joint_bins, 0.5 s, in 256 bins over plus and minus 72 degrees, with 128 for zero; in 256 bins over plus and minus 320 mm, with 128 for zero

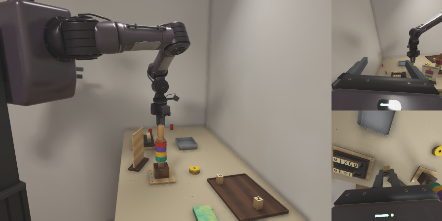R joints 95 33 -119 82 -65 7 -9, 534 -205 134, -1 -1 -100, -51 -86 1, 19. L joints -20 31 36 133 -57 12 -142, 451 218 398, 70 -71 -7, -70 -67 -24, 110. Torso joints 825. Base. Camera -397 -720 475, 86 45 -23, 46 -89 0

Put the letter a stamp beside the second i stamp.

129 105 119 117 136 137 83 0 127 127 127 127 128 128 126 255 130 128 128 128
